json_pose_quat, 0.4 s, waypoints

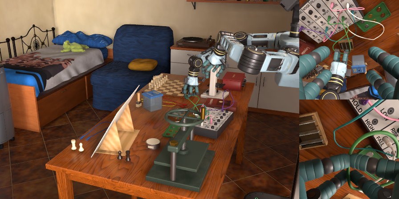R 600 -48 926, 11 11 -99, -70 71 0, 0, tips 19 -5 109, 19 6 109, -19 7 129, -19 -7 129. L 442 136 1146, 32 -30 -90, 68 73 0, 48, tips 19 32 131, 19 -32 131, -19 -33 131, -19 32 131. Base. Camera 125 1833 1650, 34 -87 -36, -93 -36 0
{"right": {"position": [0.600, -0.048, 0.926], "rotation": [0.071, -0.380, 0.922, 0.029], "gripper": 0.000, "thumb": [0.019, -0.005, 0.109], "index": [0.019, 0.006, 0.109], "middle": [-0.019, 0.007, 0.129], "ring": [-0.019, -0.007, 0.129]}, "left": {"position": [0.442, 0.136, 1.146], "rotation": [0.209, 0.356, 0.907, -0.083], "gripper": 0.048, "thumb": [0.019, 0.032, 0.131], "index": [0.019, -0.032, 0.131], "middle": [-0.019, -0.033, 0.131], "ring": [-0.019, 0.032, 0.131]}, "base": [0.000, 0.000, 0.000]}

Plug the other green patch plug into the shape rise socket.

{"right": {"position": [0.598, -0.050, 0.926], "thumb": [0.019, 0.008, 0.098], "index": [0.019, -0.013, 0.088], "middle": [-0.019, 0.003, 0.128], "ring": [-0.019, -0.003, 0.128]}, "left": {"position": [0.443, 0.134, 1.146], "middle": [-0.019, -0.032, 0.131]}}
